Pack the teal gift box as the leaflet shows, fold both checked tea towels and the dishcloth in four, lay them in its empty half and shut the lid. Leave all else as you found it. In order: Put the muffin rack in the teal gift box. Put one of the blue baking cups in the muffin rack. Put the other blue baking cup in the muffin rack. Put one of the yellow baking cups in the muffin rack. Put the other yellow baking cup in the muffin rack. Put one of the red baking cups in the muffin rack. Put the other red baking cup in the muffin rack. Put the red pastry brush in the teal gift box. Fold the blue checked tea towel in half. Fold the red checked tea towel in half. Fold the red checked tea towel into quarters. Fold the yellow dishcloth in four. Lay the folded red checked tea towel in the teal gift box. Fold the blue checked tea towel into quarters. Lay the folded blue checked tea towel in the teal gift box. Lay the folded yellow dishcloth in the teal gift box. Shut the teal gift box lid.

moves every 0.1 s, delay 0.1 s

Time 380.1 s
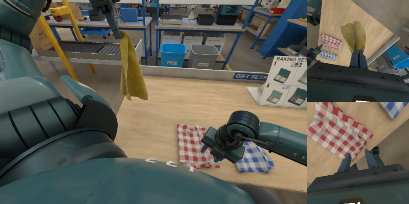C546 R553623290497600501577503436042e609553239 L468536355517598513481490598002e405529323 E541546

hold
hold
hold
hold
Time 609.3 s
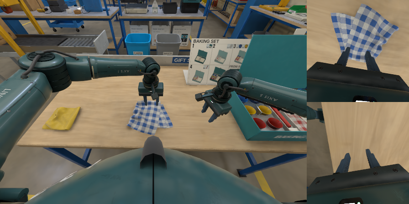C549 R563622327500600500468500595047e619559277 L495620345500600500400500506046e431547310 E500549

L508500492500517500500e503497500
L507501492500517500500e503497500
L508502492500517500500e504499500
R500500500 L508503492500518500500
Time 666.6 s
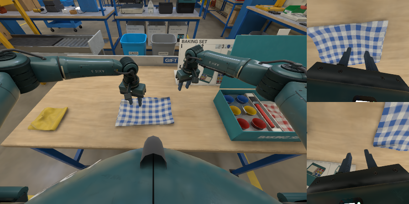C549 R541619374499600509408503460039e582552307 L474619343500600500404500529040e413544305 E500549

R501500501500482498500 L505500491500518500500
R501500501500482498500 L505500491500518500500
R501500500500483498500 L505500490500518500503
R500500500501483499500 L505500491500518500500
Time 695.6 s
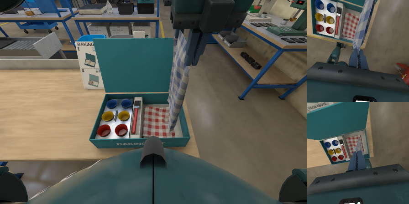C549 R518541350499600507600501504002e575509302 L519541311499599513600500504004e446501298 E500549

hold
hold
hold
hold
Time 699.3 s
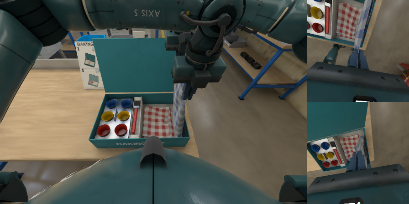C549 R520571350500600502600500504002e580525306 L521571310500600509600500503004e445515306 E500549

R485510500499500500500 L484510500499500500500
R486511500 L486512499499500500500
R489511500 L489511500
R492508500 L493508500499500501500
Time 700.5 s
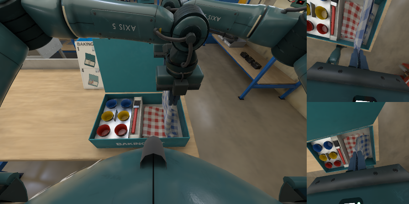C549 R512577350500600500600500504002e574526308 L513577310499600507600501503004e439517306 E500549

R500499500
hold
hold
hold
hold
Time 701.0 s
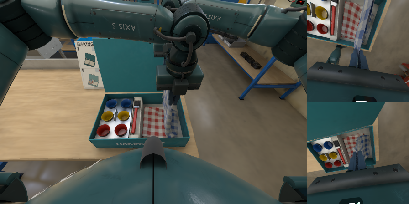C549 R512576350500600500600500504002e574526308 L513576310499600507600501503004e438517306 E500549

R496504500 L496504500
R492509500 L492508500
R488513501 L487513499500500499500
R485515501500501500500 L485516500
R483517500 L484517500
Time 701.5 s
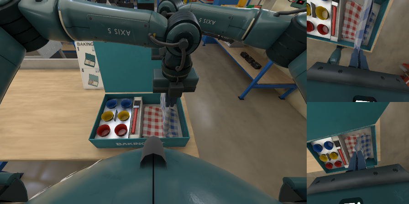C549 R509580350500600500600500504002e572528309 L510580310500600507600500503004e435518306 E500549

R484517500 L484516499
R484516500 L483516499
R484517500 L483517500
R484517500 L484517500
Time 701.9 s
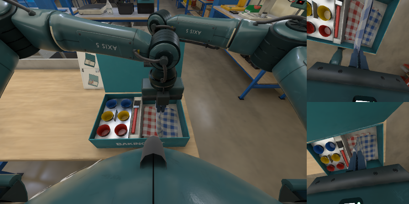C549 R502587350500600500600500503002e566531311 L503587310500600507600500503004e428522307 E500549

R483517500 L484517500
R484516500 L485516499
R485515500 L485516500
R486515500 L486515500
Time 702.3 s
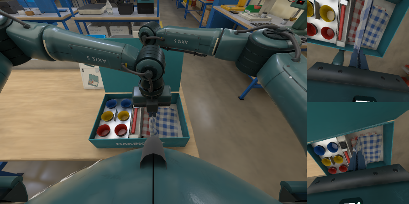C549 R494594350500600500600500503002e559535312 L496594310500600507600500503004e422526306 E500549

R487515500 L487515500
R488515500 L487515499
R488514500 L488514499e493504498
R491511500 L491511500
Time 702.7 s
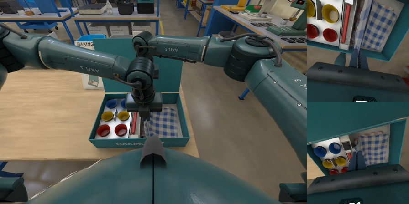C549 R489601349500600500600500503002e553539312 L490601309500600506600500503004e416530305 E500549

R494508500 L494507500
L497504500
hold
hold
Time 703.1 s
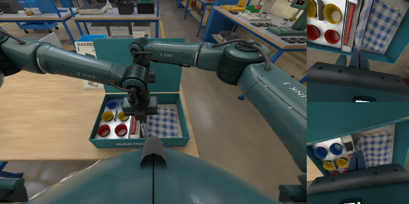C549 R486605349500600500600500503002e550541312 L487605309500600507600500503004e414531305 E500549

hold
hold
R500503500 L500503500
R501507500500501500500 L500507500501501501500
R502511500500502500500 L500510499501502501500
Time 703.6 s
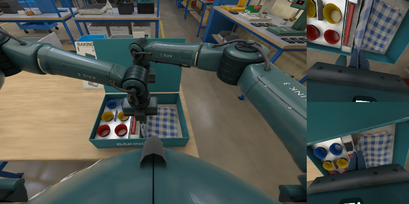C549 R486606349500600500600500503002e550541312 L487606309500600507600500503004e414531305 E500549

R504512500500502500500 L501511499500502500500
R506511499500502500500 L502510499500502500500
R508509499501502500500 L504509499500502501500
R514507499501502500500 L510508498500502501500
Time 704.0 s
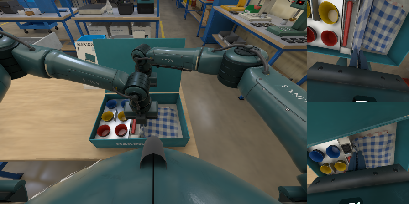C549 R488611349500600500600500500002e552544312 L488611309499600507600501500004e416534305 E500549

R520506498500502500500 L517507498500502500500
R523507498499502500500 L520506498
R522507498500502500500 L521507498500501500500
R521508498500502500500 L520509498500502500500
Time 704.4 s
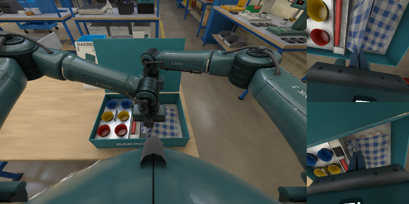C549 R496614348500600500600500497002e559545312 L495614308499600507600501497004e423536308 E500549

R520510498 L519510498
R519511498 L517511498
R519512499500501500500 L517512498
R518513499 L518512498500501500500
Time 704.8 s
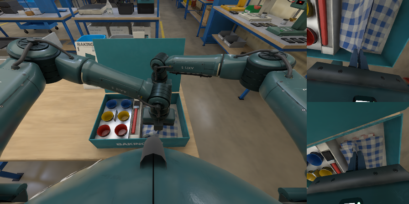C549 R506619348500600500600500495002e570547311 L504619308499600507600501496004e433540310 E500549

R518513499 L517513498
R516513499 L516513498
R515513499 L515513498
R514513499500501500500 L514513499
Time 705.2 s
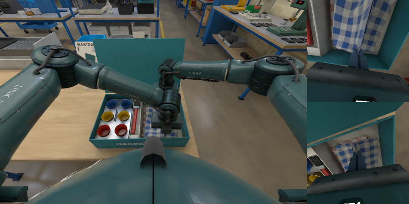C549 R513625347500600500600500495002e575549309 L511625307499600507600501495004e441545310 E500549

R513513499 L513513499
R513514500 L512513499
R512513500 L511513499
R509510500 L509510499
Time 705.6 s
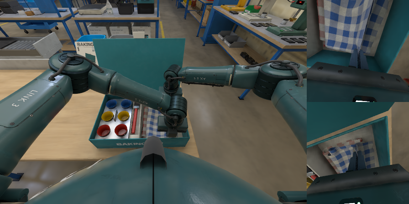C549 R518630347500600500600500494002e578551308 L516630307499600508600502495004e446548310 E500549

R505507500 L506507499
R502504500 L503504500
hold
hold
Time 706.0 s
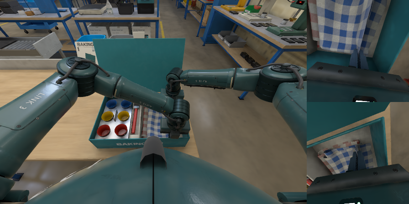C549 R520633347500600500600500494002e580553308 L518633307499600507600501495004e449550310 E500549

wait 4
R502502500 L501501499
R503504500 L502503499
R504506501 L504506499499500500500
R505506501 L505507500
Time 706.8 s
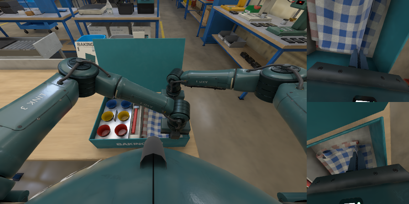C549 R521634347500600500600500494002e580553307 L519634307499600507600501495004e450552309 E500549

R505505501 L504506500
R503504500 L502504499
R501502500 L501502499
hold
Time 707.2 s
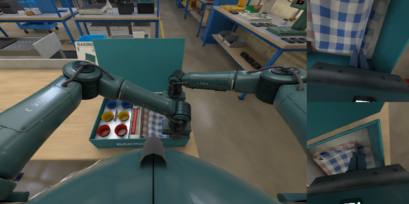C549 R523636347500600500600500494002e581554307 L520636307499600507600501495004e451553309 E500549

hold
R501500500500499499511 L501500500500500500510
hold
R502500500500499499500 L502500500500499499500
R502500500500499499500 L502500500
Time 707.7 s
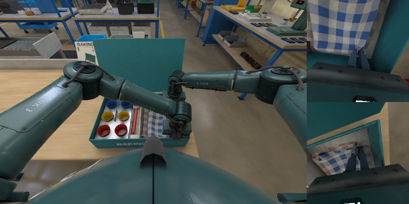C549 R523636347501600500600499495013e581554307 L521636307499600507600501495014e452553309 E500549

R501500500500499499500 L501500500500499500500
R500500500500499499500 L501500500
R500500500500500498500
R501500500 L501500500
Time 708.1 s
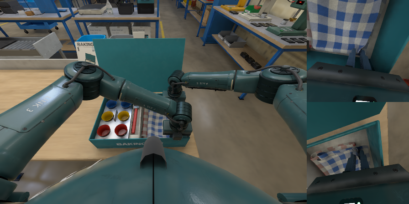C549 R524636347502600500600498497013e581554307 L521636306500600507600501496014e452553309 E500549

R502501500501500498500 L503500501
R504501500501500498500 L505501501500500499500
R504502500500500497500 L506501500
R506502500500500497500 L507501500500500499500
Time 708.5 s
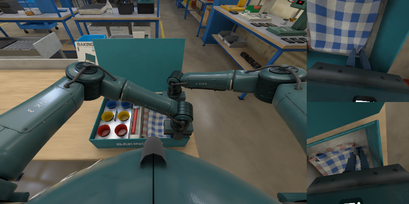C549 R525636347506600501600494496013e580554308 L523636307500600507600500496014e453554309 E500549

R505502500500500498500 L507502500500500499500
R505502500500500498500 L507502500500500499500
R504502500500500498500 L507501500500500499500
R503501500 L506500500500500499500
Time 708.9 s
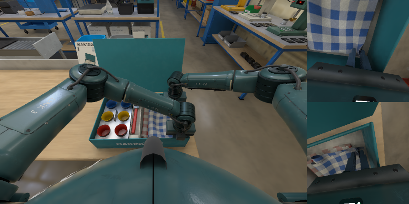C549 R527637347509600501599491496013e580554307 L526637307502600507600499496014e455555308 E500549

R502498500500500499500 L504499500500500499500
R501495500 L502495500
R499486500 L500486501
R498477500 L499478501
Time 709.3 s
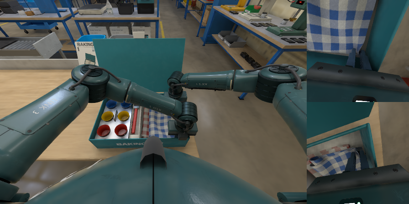C549 R528636347511599501599490497013e580553308 L528636307503600507600498496014e456554308 E500549

R498473501500500501500e505483500 L499474501
R497472501 L498472501
R496471501500500502500 L497470501500500501500
R495468501500500503500 L496469502
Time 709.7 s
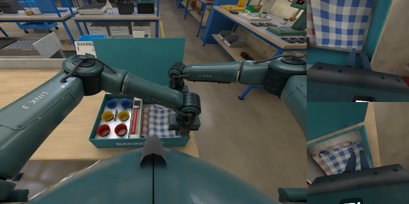C549 R526623347509600501600491496013e582545308 L527623307503600507600498496014e453546309 E500549

R495466502499500503500e504492499 L495467501500500502500e496477501
R493465502499500503500e501484499 L494466501e499485501
R494472502 L495471502e495482500
R495480501500500501500 L495480502500500501500
